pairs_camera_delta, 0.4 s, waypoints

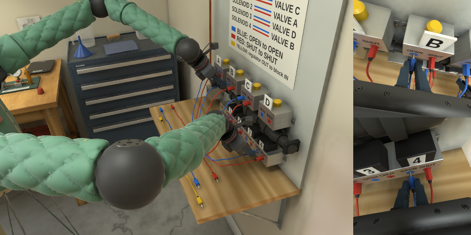R 266 125 1051, 67 51 54, 29 50 -82, 13. L 181 -140 1169, 67 51 54, 27 51 -82, 13. Base. Camera 757, -7 -84 -54

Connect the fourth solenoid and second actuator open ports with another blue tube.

R: position x=+4 y=-1 z=+0 rotation rx=+0.1 ry=+0.0 rz=-0.1 grip=-13 | L: position x=+4 y=-1 z=+1 rotation rx=+0.0 ry=+0.3 rz=-0.1 grip=-13 | base forward=+0 left=+0 turn_left=+0.0
